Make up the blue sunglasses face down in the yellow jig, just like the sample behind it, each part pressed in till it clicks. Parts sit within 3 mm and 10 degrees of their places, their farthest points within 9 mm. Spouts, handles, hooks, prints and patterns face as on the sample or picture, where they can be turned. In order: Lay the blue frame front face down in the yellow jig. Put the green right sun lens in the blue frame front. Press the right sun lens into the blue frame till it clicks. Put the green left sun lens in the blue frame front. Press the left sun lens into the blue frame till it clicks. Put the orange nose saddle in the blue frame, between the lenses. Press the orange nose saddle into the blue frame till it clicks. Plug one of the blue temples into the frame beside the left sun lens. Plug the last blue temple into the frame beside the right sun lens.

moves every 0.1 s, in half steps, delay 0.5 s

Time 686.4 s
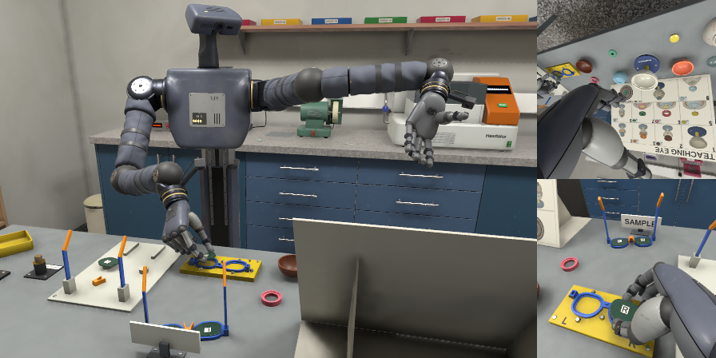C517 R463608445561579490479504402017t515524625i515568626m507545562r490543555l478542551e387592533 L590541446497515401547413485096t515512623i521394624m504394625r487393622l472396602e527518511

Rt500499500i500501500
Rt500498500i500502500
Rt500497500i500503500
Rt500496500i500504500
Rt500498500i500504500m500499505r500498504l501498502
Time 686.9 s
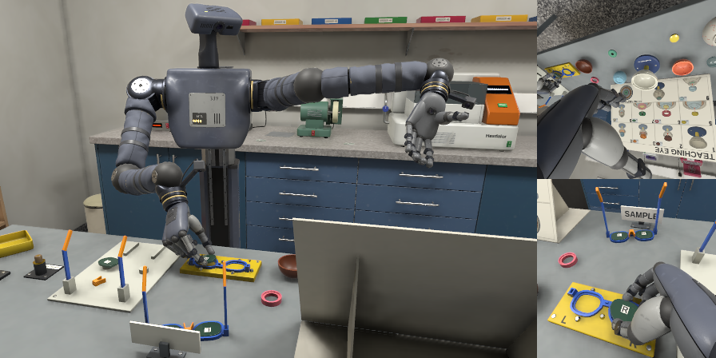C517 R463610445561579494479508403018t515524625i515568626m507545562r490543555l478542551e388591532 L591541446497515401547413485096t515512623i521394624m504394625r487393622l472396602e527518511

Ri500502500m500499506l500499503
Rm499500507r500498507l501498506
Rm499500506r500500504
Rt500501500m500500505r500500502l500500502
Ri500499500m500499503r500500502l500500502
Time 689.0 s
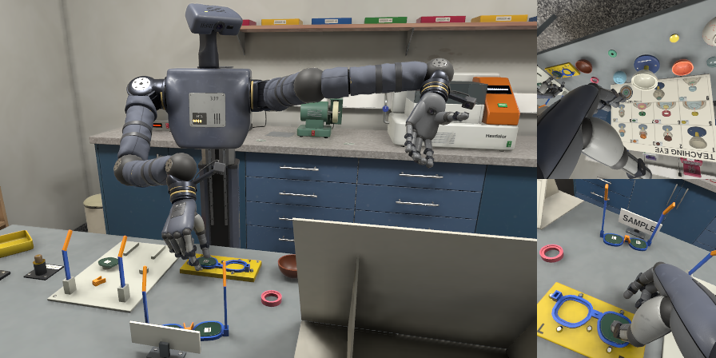C517 R461609439534594493480500402023t515520625i515574626m506543574r490540566l479539559e395581524 L591541446497515401547413485096t515512623i521394624m504394625r487393622l472396602e527518511

R501534498
R501532498
Rt497498501
hold
hold
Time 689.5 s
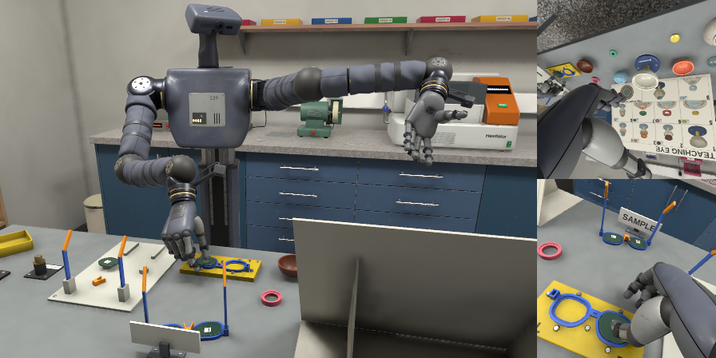C517 R461610439534594493480499402022t516521624i515574626m506543574r490540566l479539559e395581524 L590541447497515401547413485096t515512623i521394624m504394625r487393622l472396602e527518511

R502534501t496498501
R502538501e494508506
R501540498e494508506
R501542498t496497501
Rt496497501
hold
Rt495496502
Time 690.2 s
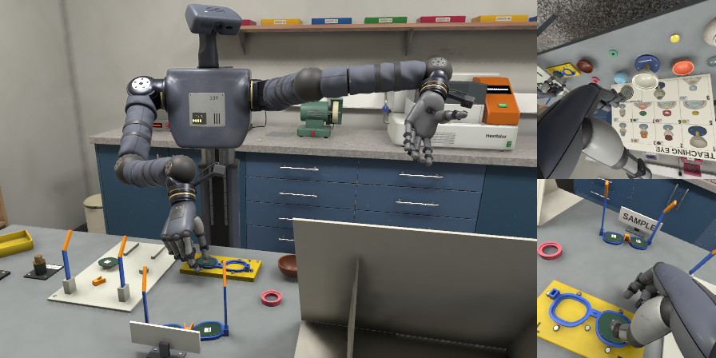C517 R461610439534594493480500402022t516522624i515574626m506543574r490540566l479539559e394581524 L590541447497515401547413485096t515512623i521394624m504394625r487393622l472396602e527518511

hold
R500540500
R500534500t495495501
R500524500
R500504500t494494500
R500482500
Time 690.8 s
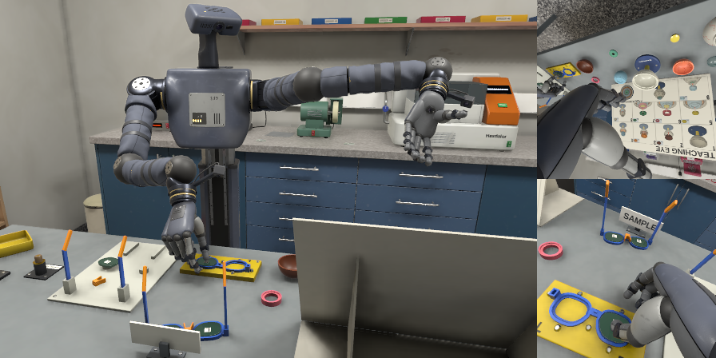C517 R461610439534594493480500402022t516522624i515574626m506543574r490540566l479539559e394581523 L590540447497515401547413486096t515512623i521394624m504394625r487393622l472396602e527518511

R494466501
R489460502497500498500t502499499i500501499
R472478506496504495500t504500499i500503499
R455494506497506493500i500503500
R436504506498508489500t502500500
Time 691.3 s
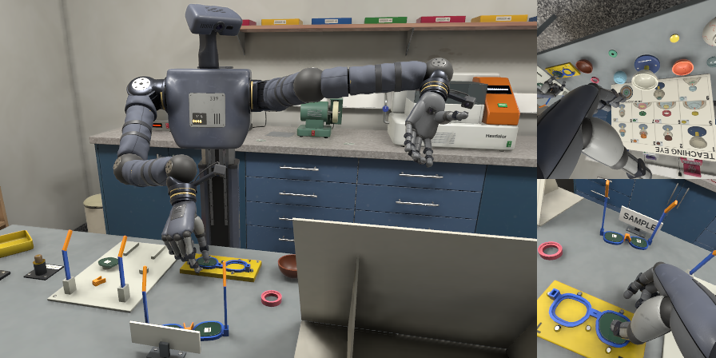C517 R461609439533594494480501402024t513519625i515574626m506543574r490540566l479539559e394581523 L591541446497515401547413485096t515512623i521394624m504394625r487393622l472396602e527518511

R421508508496510488500
R409510512494512487500e425530537
R403508513495512485500
R401508512495512485500
R403510513495512485500
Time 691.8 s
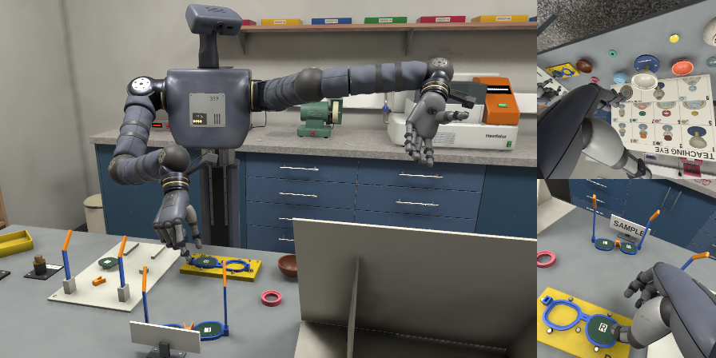C517 R454603440537593490477499403028t514517624i515576625m506543574r490540566l479539559e386584526 L591541446497515401547413485096t515512623i521394624m504394625r487393622l472396602e527518511

R404510511495512485500
R410508510495512485500
R424508510496510488500
R440506508497506491500e460502531
R461504505499504494500e470498521
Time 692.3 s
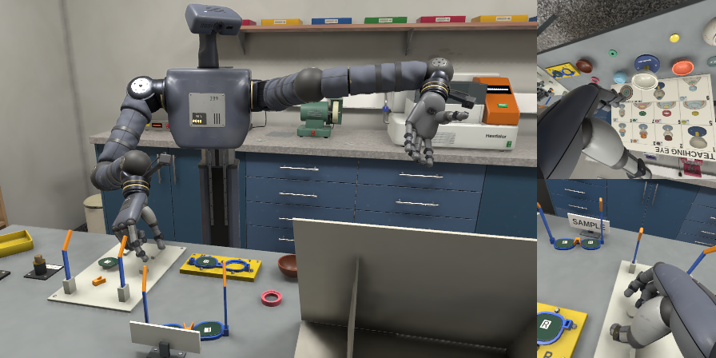C517 R428605442547586481465499406028t515517625i515577625m506543574r490540566l479539559e366591538 L590541446497515401547413485096t515512623i521394624m504394625r487393622l472396602e527518511

R477502502499504497500
R490502501498502499500
hold
hold
hold
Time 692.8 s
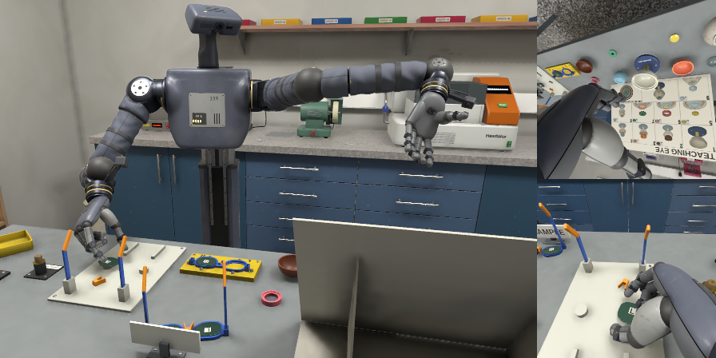C517 R407607444555579474457500410028t515517625i515577625m506543574r490540566l479539559e354593548 L590541446497515401547413485096t515512623i521394624m504394625r487393622l472396602e527518511

R500504500
R500510500
R502516501
R502518501
R500514500
R500512500
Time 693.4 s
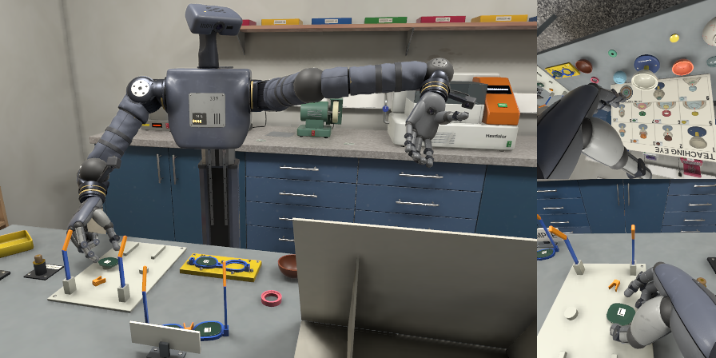C517 R405607444555579473456500410028t515517625i515577625m506543574r490540566l479539559e353593548 L590541446497515401547413485096t515512623i521394624m504394625r487393622l472396602e527518511

hold
hold
Rt500505500i500495500
Rt500506500
Ri500494500
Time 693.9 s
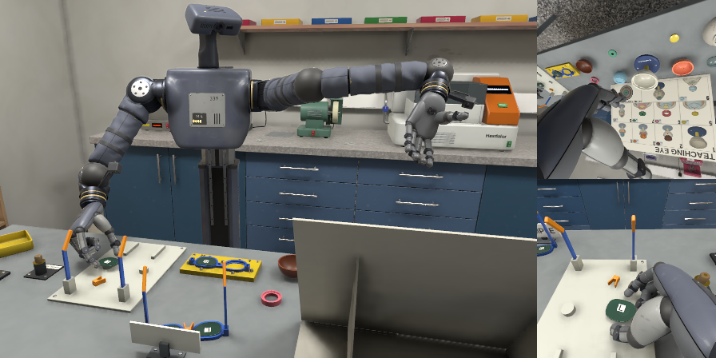C517 R405611444555579473456500410028t515517625i515577625m506543574r490540566l479539559e354595550 L590541446497515401547413485096t515512623i521394624m504394625r487393622l472396602e527518511

Rt500505500i500494500
Rt500505500i500494500
Rt500501499i500497499
Rt501505498i501494498m500500499r500500499l500500499
Rt501510497i502490497m500500497r500500497l500500497
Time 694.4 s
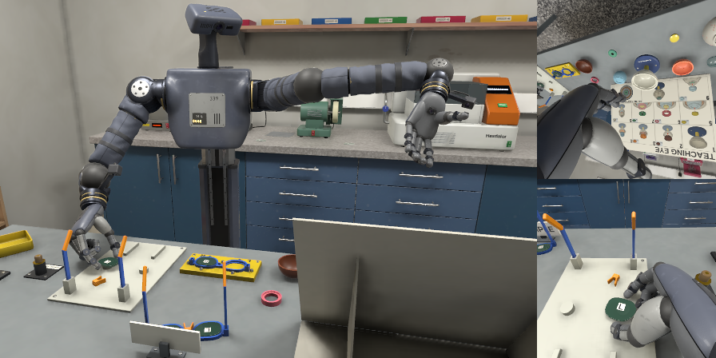C517 R405611444555579473456500410021t515522625i515572626m506543574r490540566l479539559e354595550 L590541446497515401547413485096t515512623i521394624m504394625r487393622l472396602e527518511

Rt501511498
R499490502m500500497r500500497l501500497
R502480501m500500497r500500497l501501498
R510474499m500500497r500500497l501501498
R524472499502498501500m500500497r500500497l500500498
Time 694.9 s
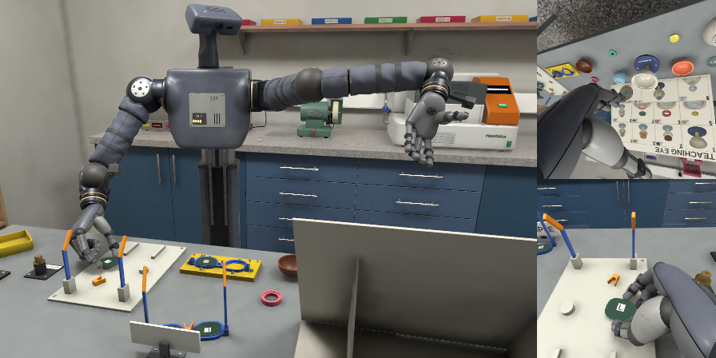C517 R405611444555579473456500410019t515523624i515569625m506543574r490540566l479539559e354595550 L590541446497515401547413485096t515512623i521394624m504394625r487393622l472396602e527518511

R545480496502496504500
R565492495503494507500m500500497r500501497l500500498
R586496497502492508500
R600498497502490508500m500500497l500501498e557494461
R604498494503490509500r499501498
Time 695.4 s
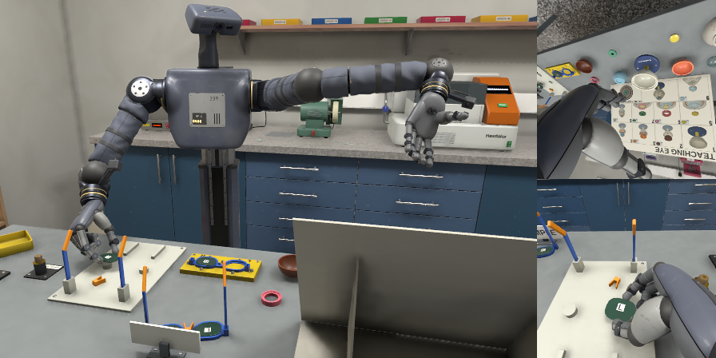C517 R407607444555579473456500410018t515523624i516569625m506543569r490540561l479540555e355594547 L590541446497515401547413485096t515512623i521394624m504394625r487393622l472396602e527518511

R604496494503490509500
R606496496503490509500m500501499r500501499l500501499e552472453
R605498497503490509500e552464453
R603498496503490509500m500501499r500502499e569470461
R605498497502488508500e579472468
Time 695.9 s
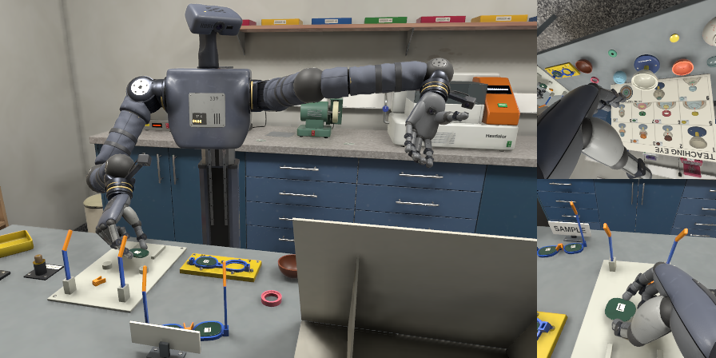C517 R429605444551583479463499407018t515523624i516569625m506544565r490541558l479541552e369592538 L591541446497515401547413485096t515512623i521394624m504394625r487393622l472396602e527518511

R600496497502490508500e574468472
R590496497503492507500e560456468
R572502497501492506500e541454470
R548506496502494504500e529462478
R527510499502498501500e515478488
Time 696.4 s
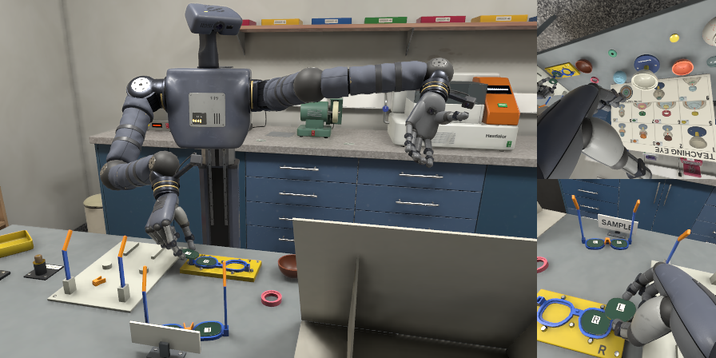C517 R458605443545588486472499404018t515523624i516569625m506545563r490543556l478542551e388585526 L590541446497515401547413485096t515512623i521394624m504394625r487393622l472396602e527518511

R512514500t502510498e502490494
R502510501
hold
hold
hold
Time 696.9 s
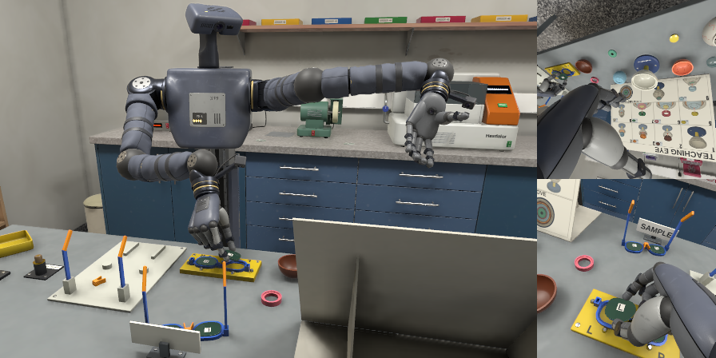C517 R478606442541591491479500402018t515523624i516569625m506545563r490543556l478542551e400574520 L591541446497515401547413485096t515512623i521394624m504394625r487393622l472396602e527518511

R501502498503500502500
R501504496508500506500e509480489
R501504498508500506500e506476487
R500506500507500504500e504482491
R500506500e502488494
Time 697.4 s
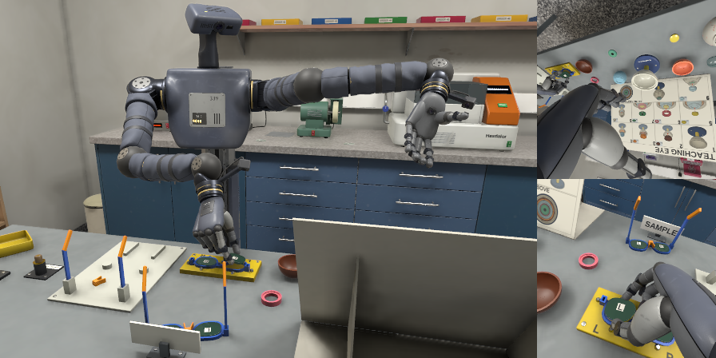C517 R479607442541591491479500402018t516523624i516569625m506545563r490543556l478542551e399574520 L591541446497515401547413485096t515512623i521394624m504394625r487393622l472396602e527518511

R500506500t501508499i500494499e498492496
Rt500503500i500498500e497494498
Rt500499500i500501500
Rt500498500i500502500
hold
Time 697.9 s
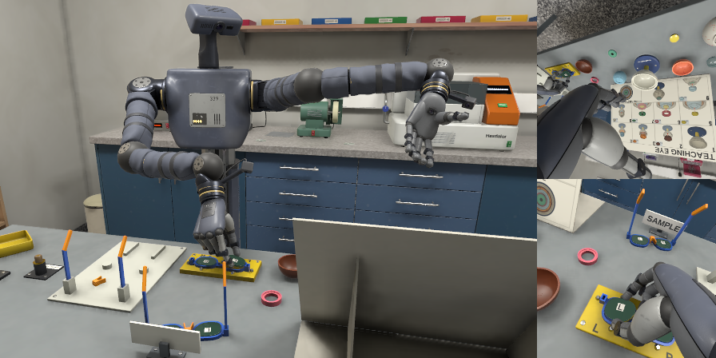C517 R479609442538593497479505402018t516523624i516569625m506545563r490543556l478542551e401570517 L591541446497515401547413485096t515512623i521394624m504394625r487393622l472396602e527518511

hold
Rt500499500m500500501
Rm500499505r500499502l500499501
Ri500501500m500500506r500498506l501498505
Rm500500506r500498504l500498504
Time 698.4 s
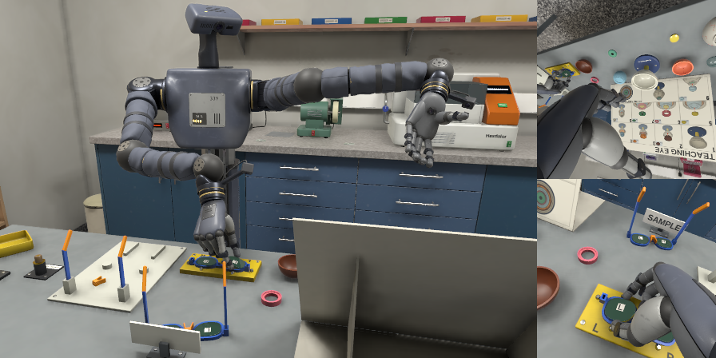C517 R479610442538593496479505402022t516521624i515571625m506545563r490543556l478542551e401569517 L591541446497515401547413485096t515512623i521394624m504394625r487393622l472396602e527518511

Ri500501500m500500506r500497504l501498504
Rm500499505r500499505l500499505
R498494499i500501500
R498488496r500501503e496484492
R500488486498500503500m500500501r500500502e500472488
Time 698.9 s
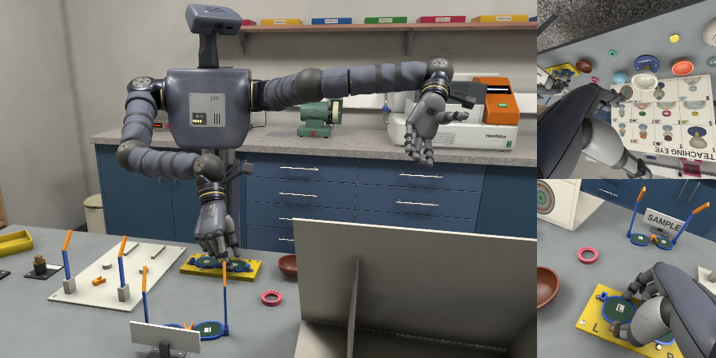C517 R479610442538593496479505402023t515521624i515572625m506544569r490541560l478540555e401569517 L591541446497515401547413485096t515512623i521394624m504394625r487393622l472396602e527518511

R498494474494498506500r500500501e507468486
R498500474494498506500e509474489
R497502476497500505500e512478493
R497510486498500503500e509488497
R499516494e503494499
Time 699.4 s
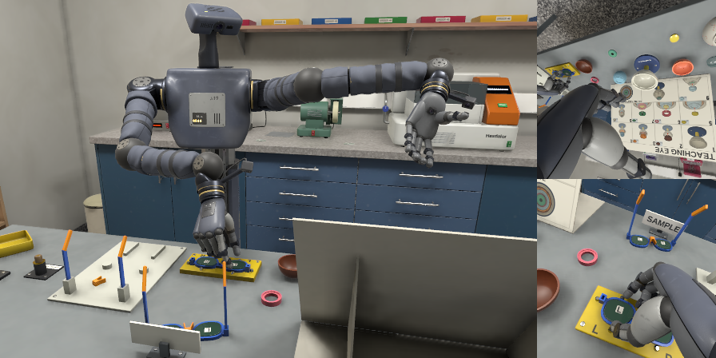C517 R478608440537593496479504402023t515521624i515573625m506543574r490540565l478539559e401566515 L590541446497515401547413485096t515512623i521394624m504394625r487393622l472396602e527518511

R500518500e503498499
R499522502e502500501
R500528500t499500500e502502501
R501532498e503504502
Re503506502
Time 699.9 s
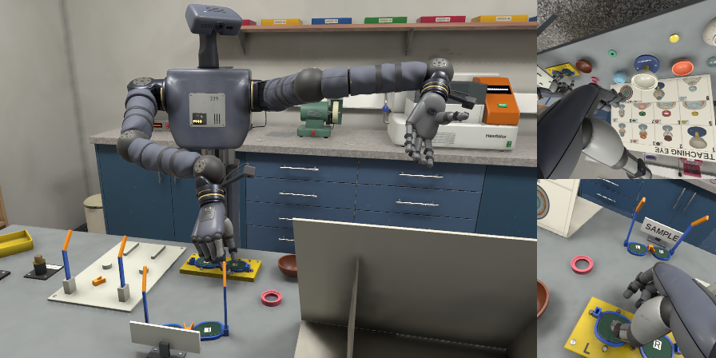C517 R478609435534594493480500402023t515520624i515574625m506543574r490540566l478539559e403561513 L591541446497515401547413485096t515512623i521394624m504394625r487393622l472396602e527518511

R499532497t498499501
Rt497498501
hold
hold
R501534498t496498501
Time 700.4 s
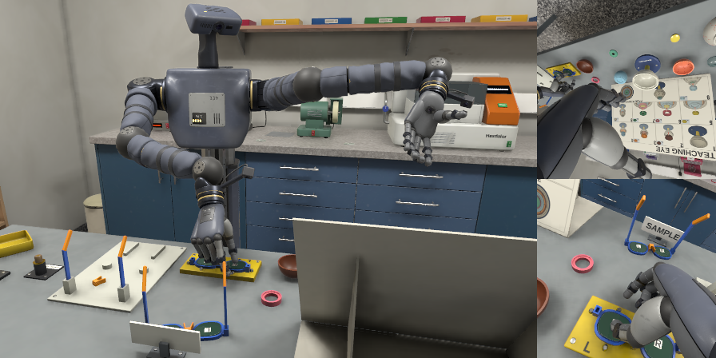C517 R478610436534594493480500402022t516521624i515574625m506543574r490540566l478539559e403559513 L590540447497515401547413486096t515512623i521394624m504394625r487393622l472396602e527518511

R501536498e505506503
R501538498t496498502e505504503
R501540498t496497502e505506503
R501542498
Rt495497501
Rt495496501
hold
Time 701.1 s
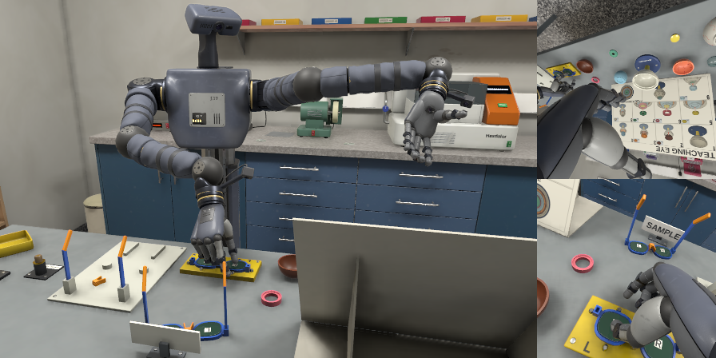C517 R478610436535594494481501402022t516521624i515574625m506543574r490540566l478539559e403557512 L590540447497515401547413486096t515512623i521394624m504394625r487393622l472396602e527518511

R501542498
R501534498t494496500
R501522498
R501498498t494495500
R500474500t494495500
R493462500496498502500t497497500
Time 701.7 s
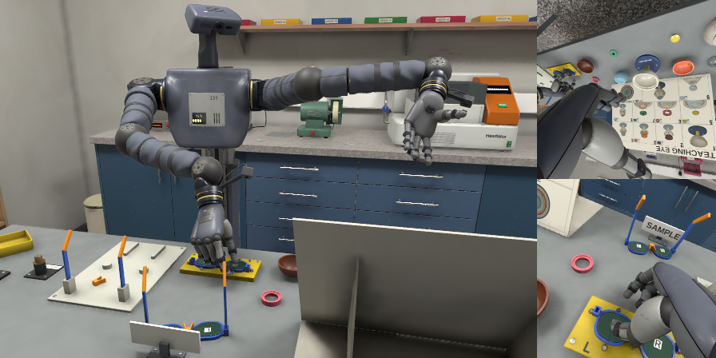C517 R478610436535593494481501402022t516521625i515574625m506543574r490540566l478539559e403557512 L590540447497515401547413486096t515512623i521394624m504394625r487393622l472396602e527518511

R483464503495494504500t503507500i500497500
R468480505495486511500i499496500
R453494502493480517500t504509499i500496500e449486493
R440502504492476519500t502507499i500496500e437488494
R433504506491472521500i500495500e429490499
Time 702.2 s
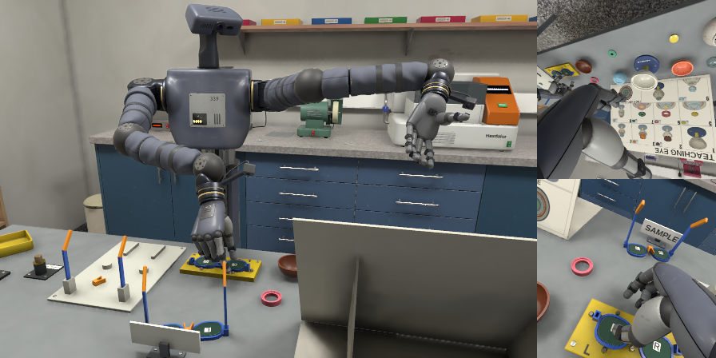C517 R478605435533594494481500402027t510517625i515574625m506543574r490540566l478539559e401555511 L591541445497515401547413485096t515512623i521394624m504394625r487393622l472396602e527518511

R431502507493470522500
R431502507493472522500t500502499i500497499
R432504508490472522500t500500501i500498500
R432504508490472522500t500502500i500496500m500500499
R431502507493472522500t501506499i501493499m500500497r500500497l501501498
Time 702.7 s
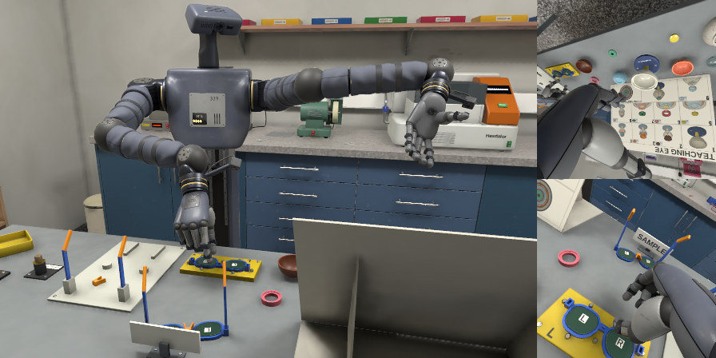C517 R463603436520598492501492400013t515528624i515568625m506543574r490540566l478539559e386552510 L591541445497515401547413485096t515512623i521394624m504394625r487393622l472396602e527518511

R431502507493472522500t501500500i500501500m500501500r499500500l501500500e442480512
R431504507492472523500t500498500i499503500m500500501r500500501e442476515
R431504507492472523500i499504501e447478515
R432502508493472522500
R432504508493472522500
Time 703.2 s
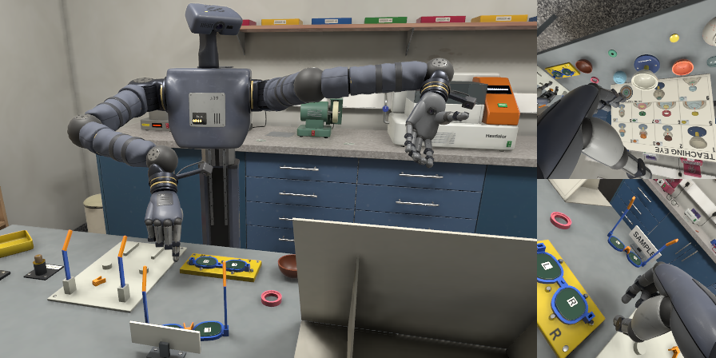C517 R443604438501599486530486406006t515531624i516562625m506543573r490540565l478539559e368549512 L591541446497515401547413485096t515512623i521394624m504394625r487393622l472396602e527518511

R433504504491472521500
R436506499491472521500
R444508483492472523500
R455510466492472523500e499476497
R470512454492474519500
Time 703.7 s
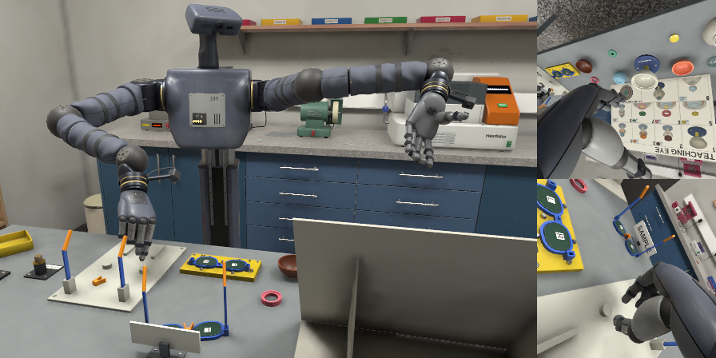C517 R424605439485596476557489419010t515529624i515565626m507543574r490540566l479539559e353543516 L591541446497515401547413485096t515512623i521394624m504394625r487393622l472396602e527518511

R483512450493478517500
R489510462497486512500
R494504477497492508500
R498502489
R499500497
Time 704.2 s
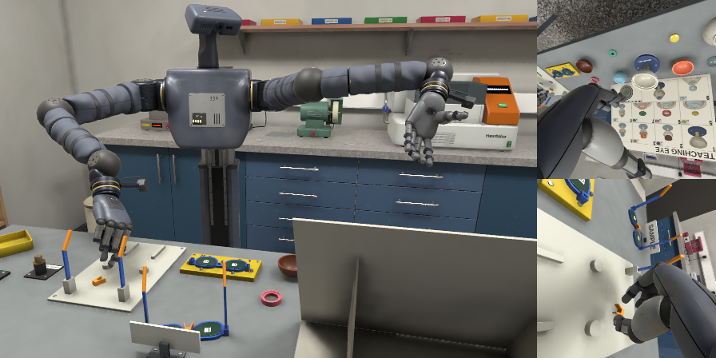C517 R410607432474589463578496437010t515529624i515565626m507543574r490540566l479539559e349539518 L590541446497515401547413485096t515512623i521394624m504394625r487393622l472396602e527518511

hold
hold
R500504500
R499510502
R501514503
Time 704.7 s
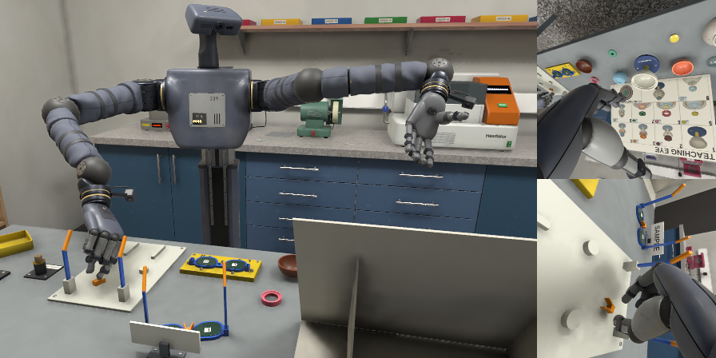C517 R408608426472587459582500443010t515529624i515565626m507543574r490540566l479539559e353539516 L590541446497515401547413485096t515512623i521394624m504394625r487393622l472396602e527518511

R502516501
R502514501
R500512500
hold
hold
Rt500503501i501495500
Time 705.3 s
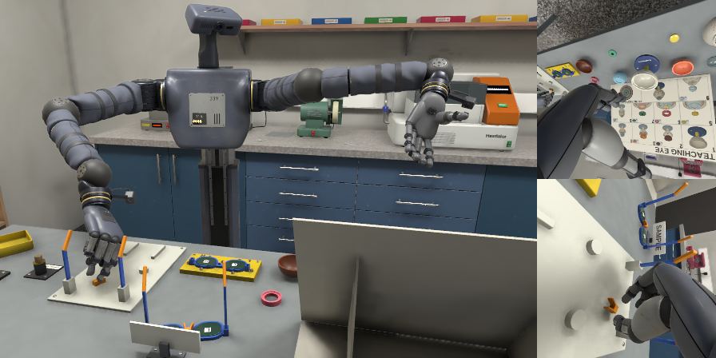C517 R408611426471587459582500443010t515529624i515565626m507543574r490540566l479539559e353540516 L590541446497515401547413485096t515512623i521394624m504394625r487393622l472396602e527518511

Rt500504501i501494500
Rt500504500i501494500
Rt500506500i500494500
Rt500505500i500494500
Rt500501499i500497499
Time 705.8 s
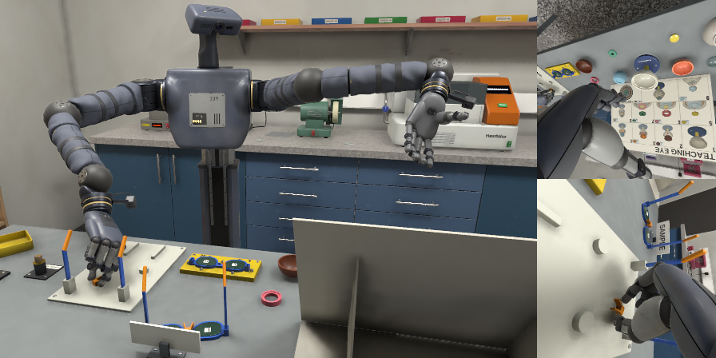C517 R408613426472587459582500443010t515529624i515565626m507543574r490540566l479539559e354541516 L590541446497515401547413485096t515512623i521394624m504394625r487393622l472396602e527518511

Rt501502498i501496498m500500499r500500499l500500499
R499492502m500500498r500500498l500501498
R502482501t500504499i500498499m500500497r500500497
R508472503498498499500t500503500r500501498
R516470505500496500500
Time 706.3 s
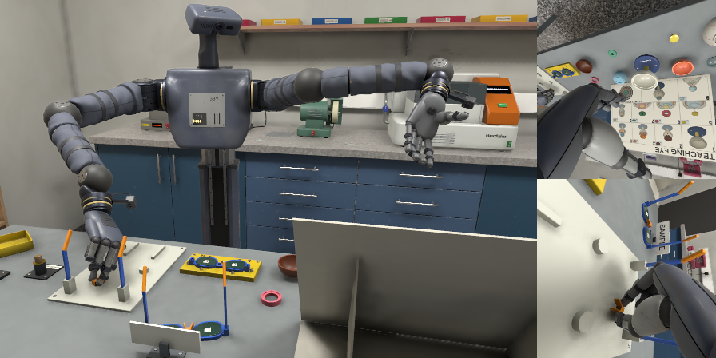C517 R408613426472587459582500443002t515534625i516558627m507543574r490540566l479539559e354541516 L591541446497515401547413485096t515512623i521394624m504394625r487393622l472396602e527518511

R532478509500494500500
R552488513500490500500
R570494517500488500500e528490487
R584496522500486500500
R593496526500482500500
